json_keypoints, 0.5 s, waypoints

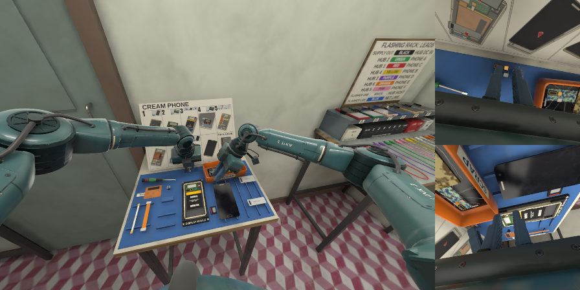R 496 -81 64, -1 53 -85, -100 -2 0, 19. L 604 24 31, 34 -1 -94, -1 -100 1, 18. Base. Camera 116 -16 480, 80 -15 -58, -18 -98 0
{"right": {"points": [497.7, -143.9, 166.4, 515.6, -80.5, 64.3, 477.1, -81.3, 64.3]}, "left": {"points": [563.0, 25.1, 143.8, 603.4, 5.2, 31.0, 603.8, 42.8, 30.8]}, "base": [0.0, 0.0, 0.000]}

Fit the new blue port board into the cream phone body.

{"right": {"points": [497.7, -143.9, 166.1, 515.6, -80.4, 64.0, 477.1, -81.3, 64.0]}, "left": {"points": [563.1, 23.0, 129.9, 604.6, 4.8, 17.2, 603.7, 42.4, 17.1]}}
